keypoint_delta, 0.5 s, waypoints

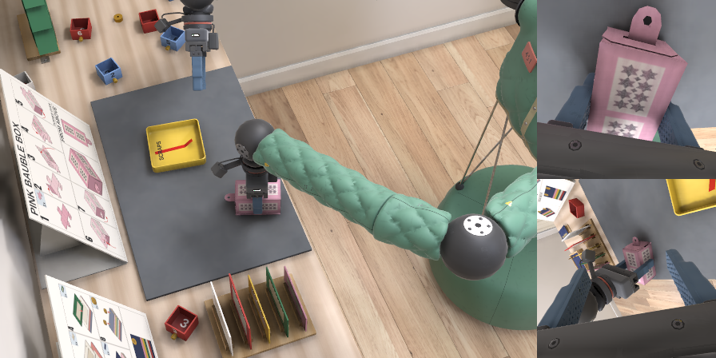R -174 1310 1211, 1 70 -72, -1 72 70, 79. L -47 1499 1034, -1 100 -1, -2 1 100, 56. Base. Camera 1534, -1 81 59, 100 1 0

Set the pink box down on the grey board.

L500494500499501525500500473 B500500500
